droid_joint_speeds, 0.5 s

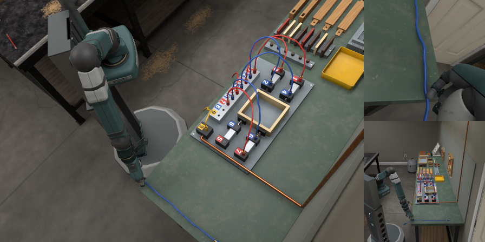R joints 93 47 112 -4 0, 45 -499 835, 2 22 -98, -6 -97 -22, 37, tips 15 11 113, 15 82 113, 7 44 74. Torso joints 694. Base. Camera 326 -1014 2100, -3 50 -87, 96 -22 -16

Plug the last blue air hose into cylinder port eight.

[0.13, -0.03, -0.02, 0.19, 0.26, 0.82, 0.004, 0.025, -0.010, 0.005, -0.031, -0.012, 0.000, 0.000, 0.000, 0.000, 0.000, 0.000, 0.000]
